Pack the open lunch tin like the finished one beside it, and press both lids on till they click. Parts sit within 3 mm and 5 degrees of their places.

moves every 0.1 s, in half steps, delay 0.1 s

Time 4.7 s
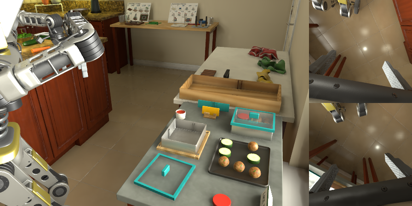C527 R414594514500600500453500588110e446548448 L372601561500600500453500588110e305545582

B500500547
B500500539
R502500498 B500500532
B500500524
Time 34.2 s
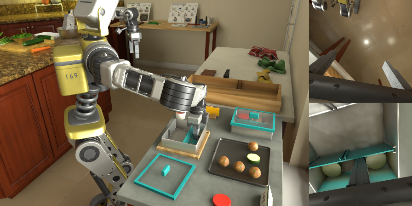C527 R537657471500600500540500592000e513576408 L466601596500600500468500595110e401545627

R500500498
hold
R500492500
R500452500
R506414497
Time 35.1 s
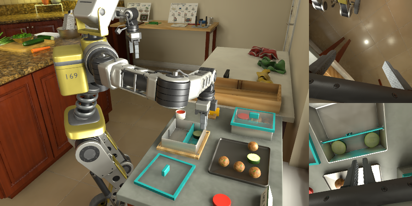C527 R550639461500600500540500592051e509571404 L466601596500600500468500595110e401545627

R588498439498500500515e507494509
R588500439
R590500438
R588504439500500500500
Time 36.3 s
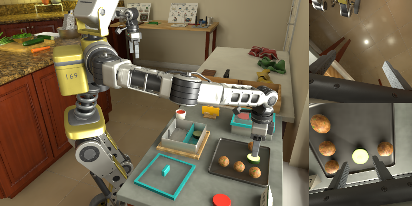C527 R586648437500600500540500592055e519576417 L466601596500600500468500595110e401545627

hold
hold
R500518500
R500534500
R500542502
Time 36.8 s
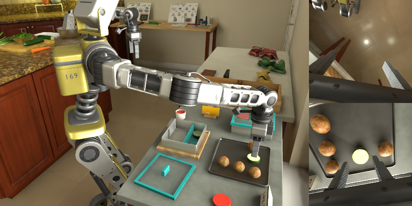C527 R586652437500600500540500592055e519578417 L466601596500600500468500595110e401545627

R500536500
R500522500
hold
hold
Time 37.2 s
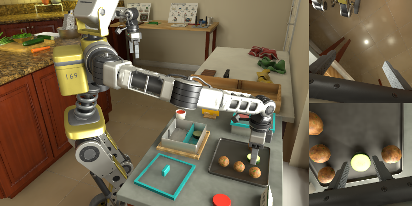C527 R586657437500600500540500592055e520580419 L466601596500600500468500595110e401545627

R500498500500500500497
hold
R500500498500500500497
hold
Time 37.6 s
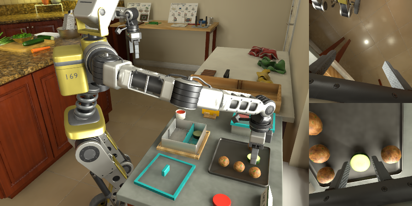C527 R586657437500600500540500592049e520580419 L466601596500600500468500595110e401545627

R500500500500500500497
hold
R500500500500500500497
hold
hold
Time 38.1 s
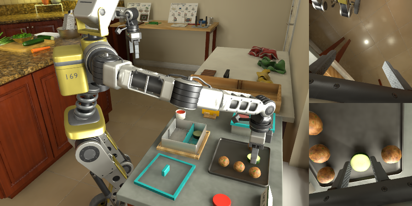C527 R586657437500600500540500592044e520580419 L466601596500600500468500595110e401545627

R500500500500500500496
R500500500500500500509
hold
R500500500500500500497
R500500500500500500509
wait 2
R500466500
R498432502
R491422507
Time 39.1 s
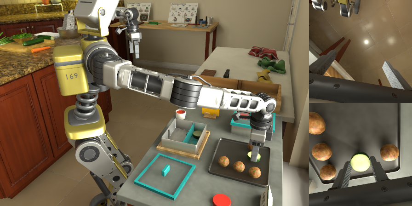C527 R586650437500600500540500592044e519577417 L466601596500600500468500595110e401545627

R477432511e486464474
R461448522e477466467 Le498498500
R442462535
R429480543
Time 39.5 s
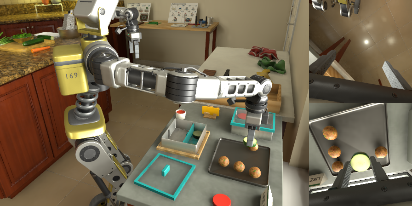C527 R578638442500600500540500592044e514570410 L466601596500600500468500595110e401545627

R422490548
R418498550
R417500553
R415500553
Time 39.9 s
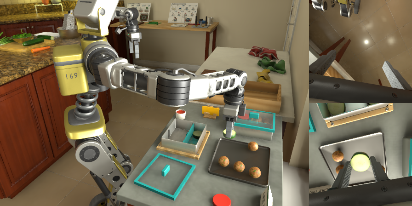C527 R560637452500600500540500592044e509570403 L466601596500600500468500595110e401545627

R414500551
R416504551
R418510548
R433518540
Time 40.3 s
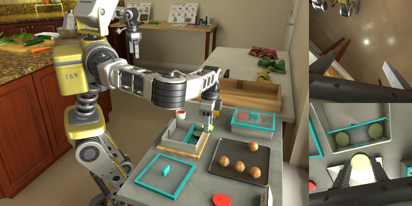C527 R542638463500600500540500592044e507571401 L466601596500600500468500595110e401545627

R452524529
R474518516
hold
hold
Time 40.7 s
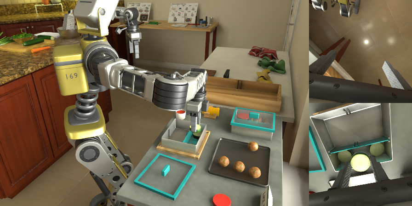C527 R535641467500600500540500592044e507572402 L466601596500600500468500595110e401545627

hold
R502518500e503498506
R500536500
R500546500
R500548500
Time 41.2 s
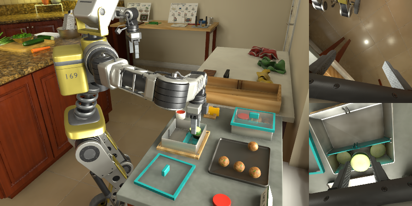C527 R535646467500600500540500592044e508573403 L466601596500600500468500595110e401545627

R500544500
R500538500
R500522500
R500508500500500500510
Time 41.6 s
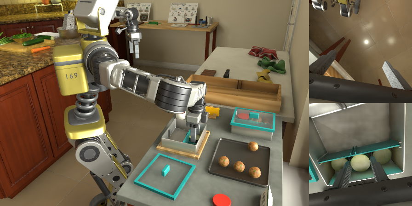C527 R535655467500600500540500592044e510575404 L466601596500600500468500595110e401545627

R500500500500500500505
hold
hold
hold
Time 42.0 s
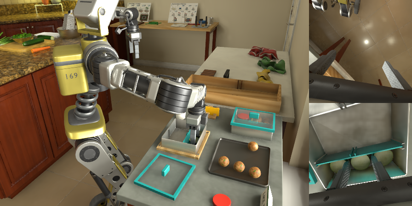C527 R535655467500600500540500592049e510575404 L466601596500600500468500595110e401545627

hold
R502452500
R503410495
R516420471
R532456445500500500497
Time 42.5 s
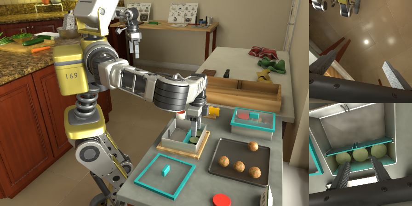C527 R537642465500600500540500592049e506572401 L466601596500600500468500595110e401544627

R544480427
R547492420
R547500420
R547504420
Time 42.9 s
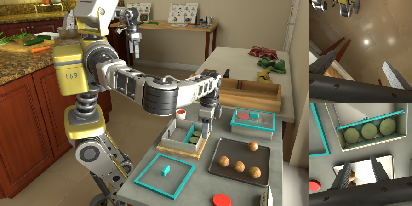C527 R547640448500600500540500592046e499572395 L466601596500600500468500595110e401545627

R547510422
R544518427
R533530447e502500500
R519536465e504500501
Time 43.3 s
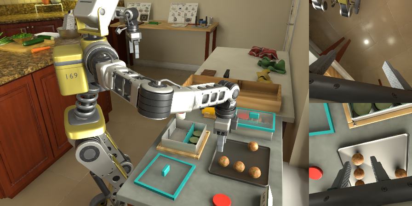C527 R556644433500600500540500592046e498573394 L466601596500600500468500595110e401544627

R510524484e504502501
Re502502500
hold
hold
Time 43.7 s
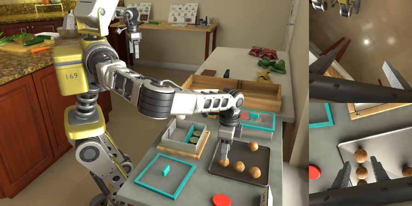C527 R557647431500600500540500592046e498573394 L466601596500600500468500595110e401545627

R500514500
R500528500
R500534500
R498534500
